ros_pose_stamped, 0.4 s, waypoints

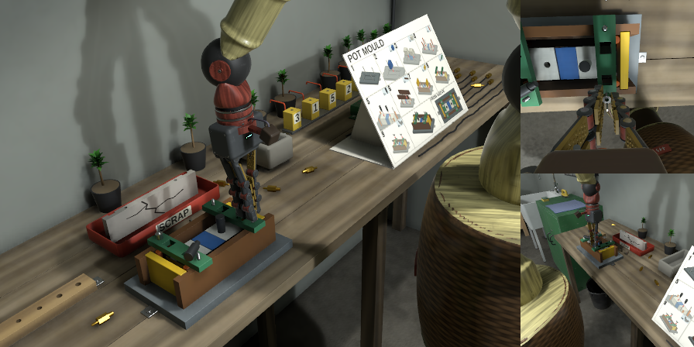R 502 70 123, -6 -1 -100, -36 -93 3, 11. Camera 144 901 693, 32 -81 -49, -94 -33 -7
pose: {position: {x: 0.5024, y: 0.0703, z: 0.1235}, orientation: {x: 0.983, y: -0.183, z: -0.031, w: 0.009}}
gripper: {position: 0.0111}

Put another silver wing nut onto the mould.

pose: {position: {x: 0.5018, y: 0.0699, z: 0.1190}, orientation: {x: 0.983, y: -0.183, z: -0.017, w: 0.003}}
gripper: {position: 0.0000}
